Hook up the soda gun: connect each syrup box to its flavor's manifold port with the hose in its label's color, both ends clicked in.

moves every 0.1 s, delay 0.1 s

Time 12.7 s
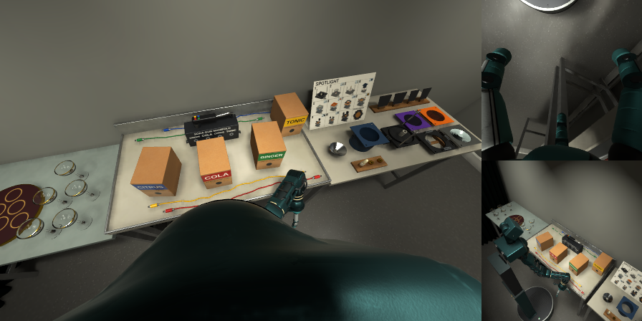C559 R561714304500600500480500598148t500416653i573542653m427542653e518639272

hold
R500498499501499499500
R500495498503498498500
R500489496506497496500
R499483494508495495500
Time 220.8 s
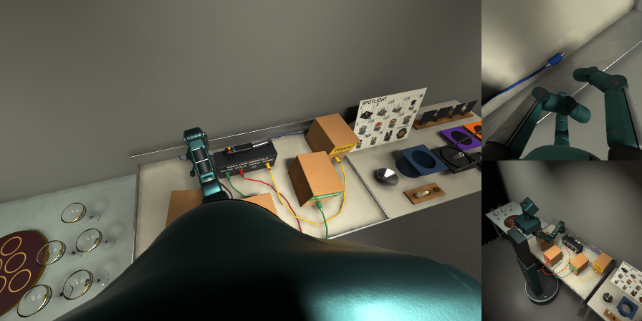C559 R438673361448575540440434546040t500530606i524514652m476514652e481634286

hold
R499507502
R498513505500499500500
R496522510500498500500
R495529513500498500500
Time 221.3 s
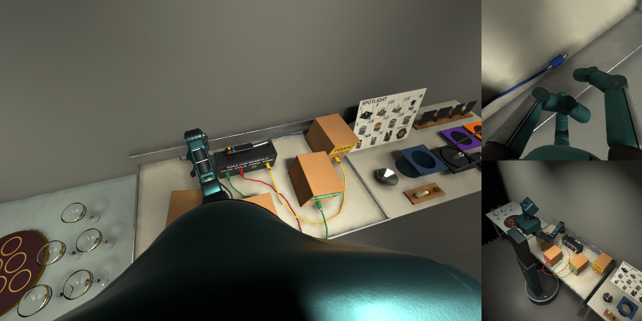C559 R437677363447575540440434545040t500529606i524514652m476514652e481633288

R495531511500498500500
R497529506
R500522501
R502514495500499499500
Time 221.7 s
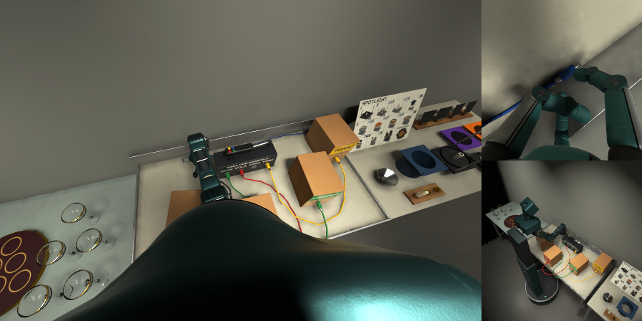C559 R436689366446575538439434544040t500530606i524514652m476514652e480631290

R503507489499498499500
R503502485499497498500
R503500485498495497500
R503500486497494497500
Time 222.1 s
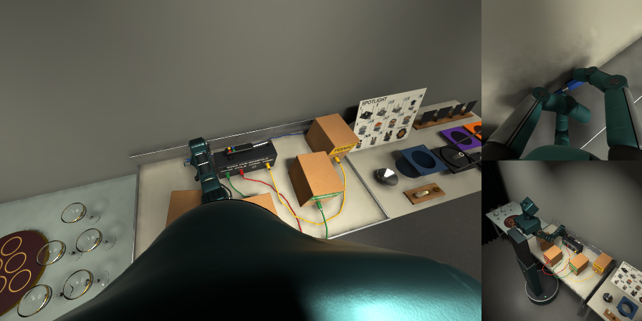C559 R437693363447576536437435543041t500530606i524514652m476514652e480633288

R502500490497494496500
R501500493498493496500
R500500497498492497500
R499500500498491497500
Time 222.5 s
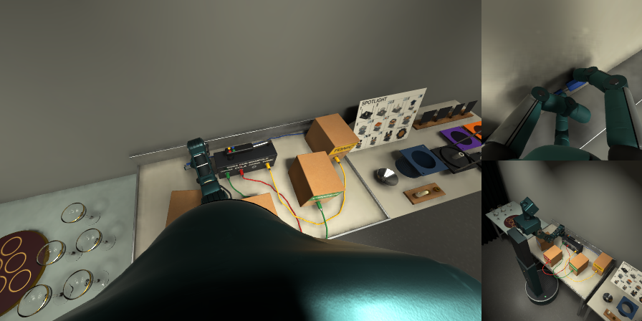C559 R438693357448581527429441537041t500529606i524514652m476514652e480633288

R499500502499489497500
R498500503499487497500
R498499504499486498500
R498499504500485498500
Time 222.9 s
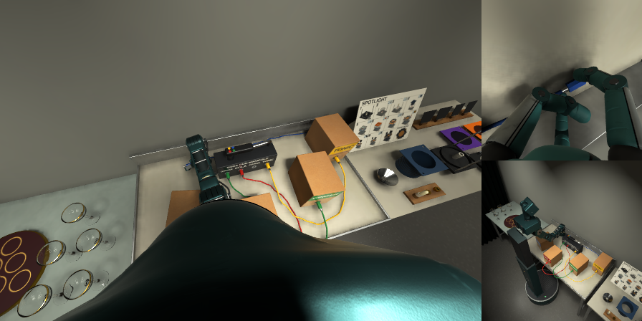C559 R437693358447583516421445525040t500530606i524514652m476514652e478630293

R498500504500483498500
R498500504500482499500
R499500504500482499500
R499500503500483499500
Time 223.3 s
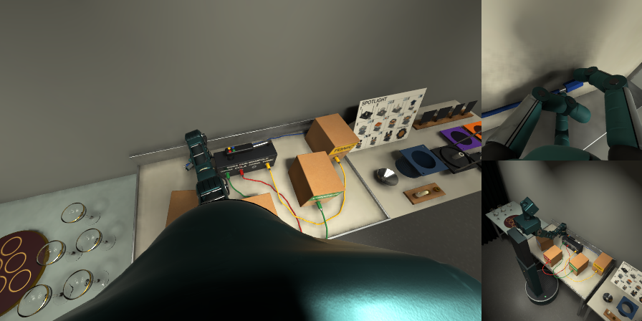C559 R436693359446584504416446507040t500529606i524514652m476514652e477626297

R499500503500485499500
R499500502500487500500
R500500501500490500500
R500500501500494500500
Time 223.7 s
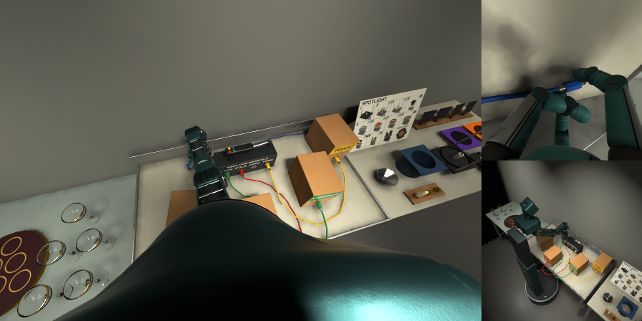C559 R436693360448585491416447487040t500530606i524514652m476514652e475621302

hold
Rm501500500
hold
hold
R499500500500497500500
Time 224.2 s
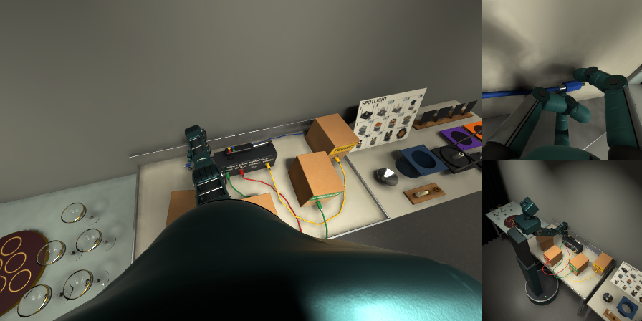C559 R436693360448585489417447482040t500530606i524514652m476514652e475619304

R498500501500494500500
R496500501500492500500
R495500502500490500500m499500500
R495500502500491500500
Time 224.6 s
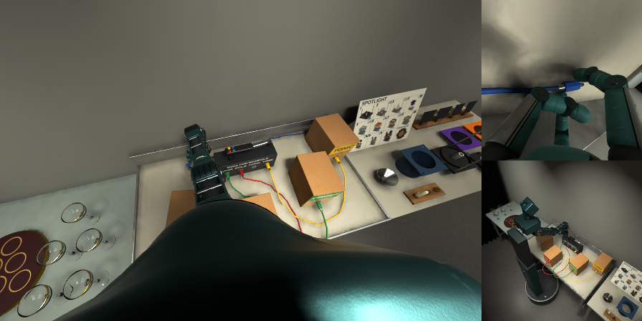C559 R435693360449585484419447474040t500529606i524514652m477513652e473615307

R497500501500494500500
R498500500501497500500
hold
hold
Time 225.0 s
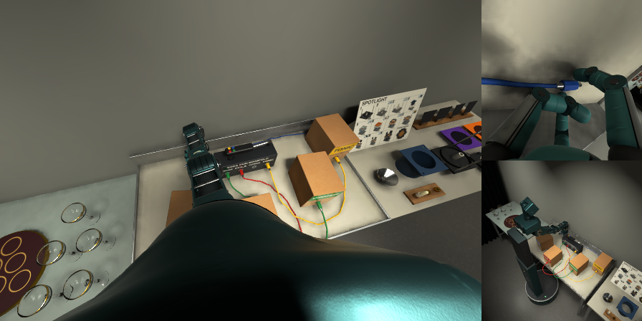C559 R434693360451585480422447468040t500530606i524514652m476514652e472613308

hold
Ri491495500m509495500
Ri486492498m514492498
Rm514492497
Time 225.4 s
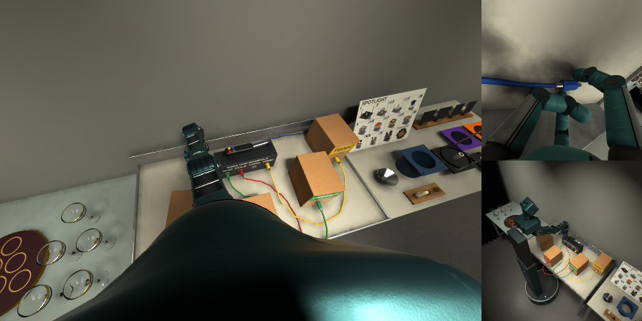C559 R433692361451585480422447468036t500529606i522512653m479512653e472613308

Ri486492496m515491495
Ri485491495m515491494
Ri485491494m516491493
hold
